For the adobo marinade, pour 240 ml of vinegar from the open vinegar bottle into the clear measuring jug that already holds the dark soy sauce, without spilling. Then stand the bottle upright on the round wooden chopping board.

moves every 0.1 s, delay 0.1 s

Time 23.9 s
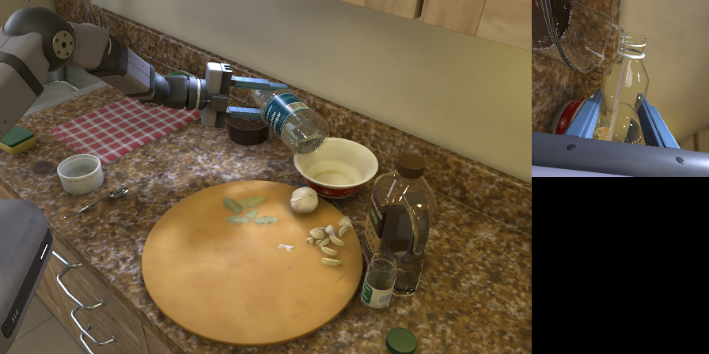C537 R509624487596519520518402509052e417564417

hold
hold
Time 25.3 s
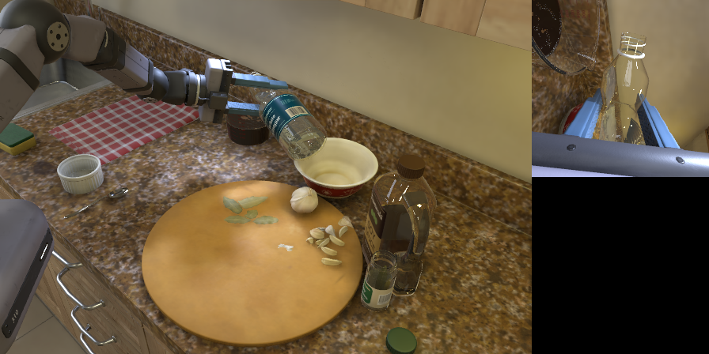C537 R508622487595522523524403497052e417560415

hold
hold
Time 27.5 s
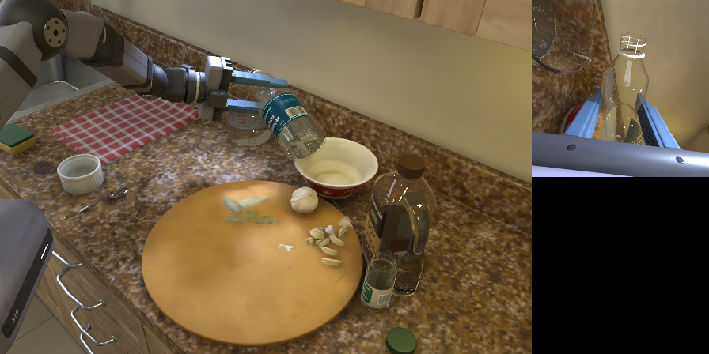C537 R508619485594524523527404489052e416555412

R496482482514506504500
R496483478514507503500
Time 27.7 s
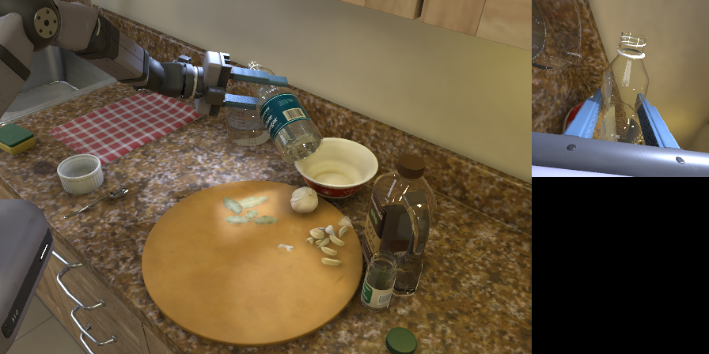C537 R507616482594525523529406481052e415553411

R495484475514508502500
R494486473514509502500
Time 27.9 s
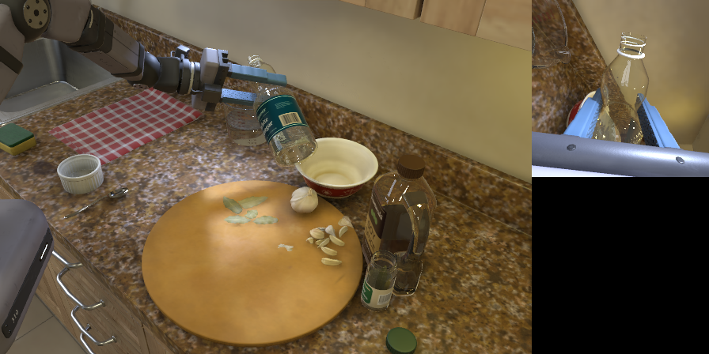C537 R506612477595525520531411466052e414547406

R494488472513509502500
R494489470513510501500
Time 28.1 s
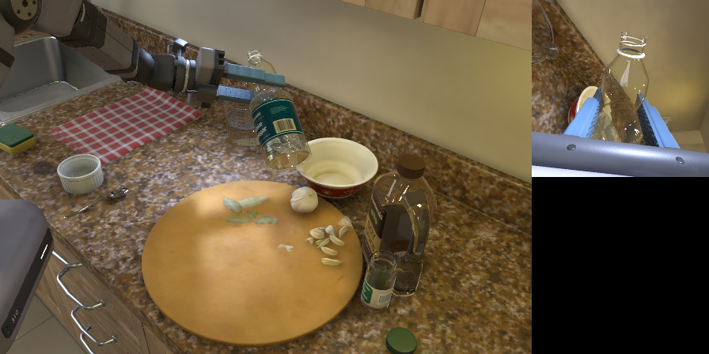C537 R505610472595525518531416456052e413545405

R494491468513511501500
R493492467513511501500
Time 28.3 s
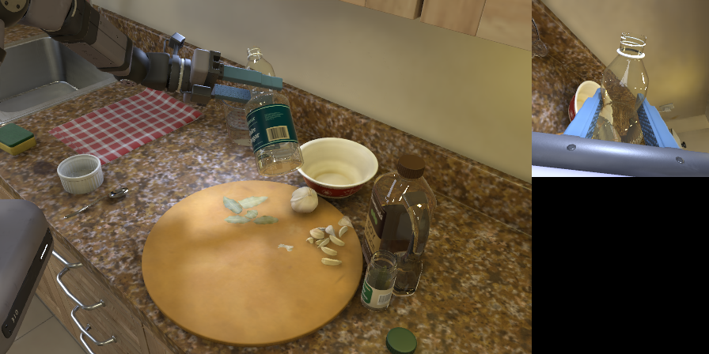C537 R503608464596525513528423443052e411540401

R493493466512511500500
R493494466512511499500
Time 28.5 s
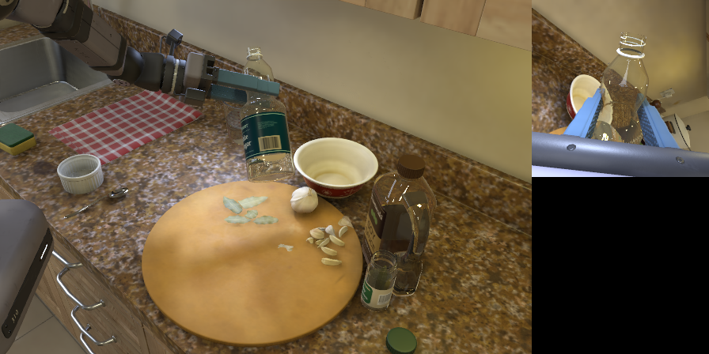C537 R502607459596526509525428435052e410539400

R492495465512512499500
R492495464512512499500
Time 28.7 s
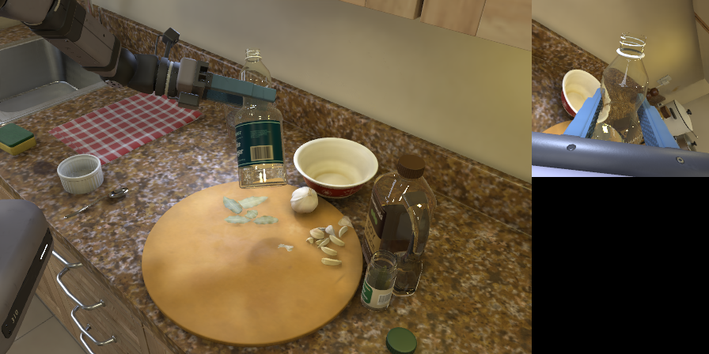C537 R500606450597525502518437424052e409536396

R492497463512512499500
R492498463512513498500
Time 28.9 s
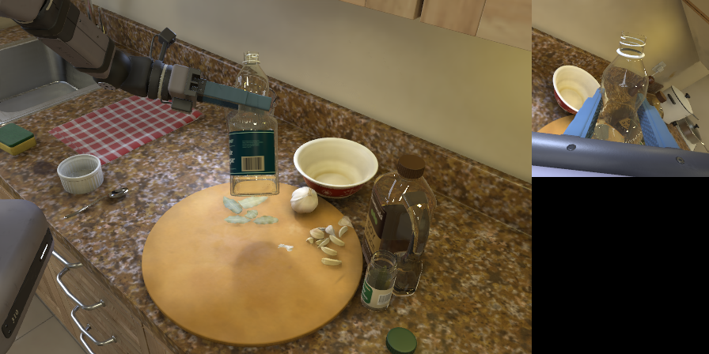C537 R499605442597525497511445417052e408534394

R492499463512513498500
R492500463512512498500
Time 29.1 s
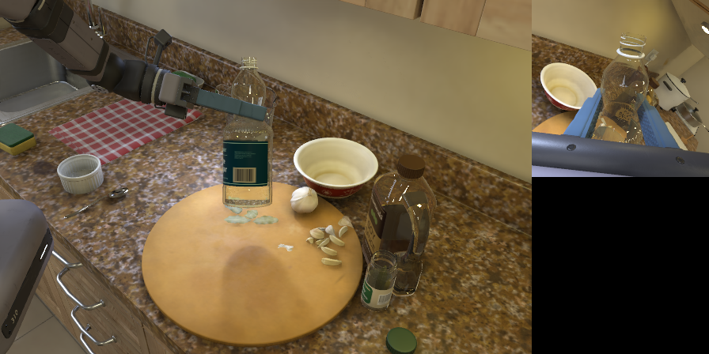C537 R497605436597525492505452413052e407533393

R492501463511512497500
R491502462511513497500
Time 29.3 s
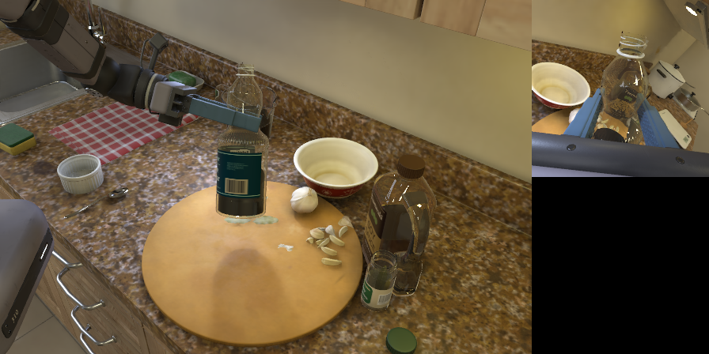C537 R496605429596525486497461408052e407532391

R491503464512513496500
R491504464512513496500
